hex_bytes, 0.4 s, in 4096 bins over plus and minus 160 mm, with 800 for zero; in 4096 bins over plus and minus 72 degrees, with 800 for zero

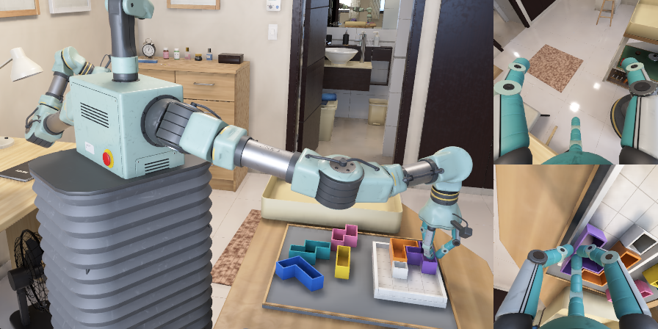R 467 597 1033, 3 99 11, -97 0 26, 5, tips 0 -13 147, 8 5 146, -7 6 146. L -444 383 1798, 79 56 26, 51 -35 -79, 142, tips 0 82 147, 71 -41 147, -71 -41 147. Base. Camera 655, 1 34 94, 100 -2 0

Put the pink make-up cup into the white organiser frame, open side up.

7818D46887EF89562FE378007E780082C8227FF7C481A80B800800800800800800000800800800800800800800800800800800800
